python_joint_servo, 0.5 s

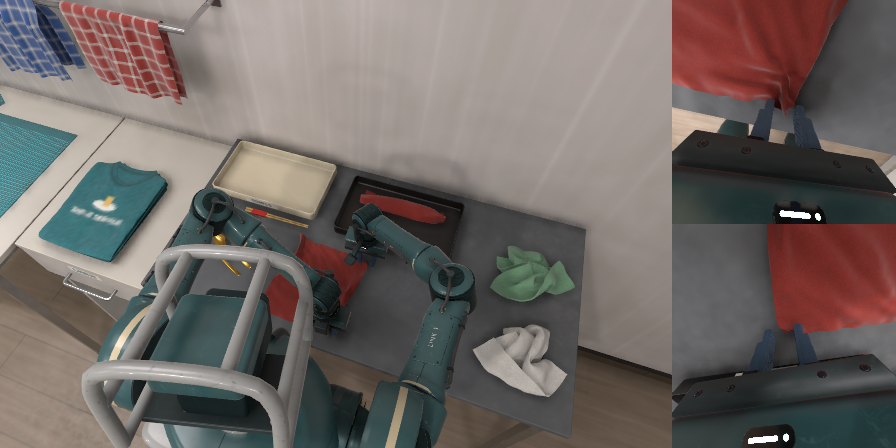R joints 84 9 -108 65 -88 71 -125, 534 -40 23, 1 -1 -100, -1 100 -1, 27. L joints 89 10 -116 111 79 -67 106, 312 -5 23, 1 0 -100, 3 -100 0, 28. Torso joints 444. Base. Camera -60 -192 1122, 52 21 -83, 34 -94 -3
right.servo_j([1.464, 0.163, -1.882, 1.128, -1.539, 1.234, -2.175])
right.gripper.move(0.027)
left.servo_j([1.552, 0.168, -2.022, 1.942, 1.372, -1.163, 1.851])
left.gripper.move(0.028)
torso.move(0.444)
base.move(0.000, 0.000, 0.000)

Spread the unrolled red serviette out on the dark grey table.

right.servo_j([1.436, 0.149, -1.890, 1.095, -1.549, 1.212, -2.188])
left.servo_j([1.532, 0.157, -2.049, 1.917, 1.350, -1.137, 1.851])
torso.move(0.447)
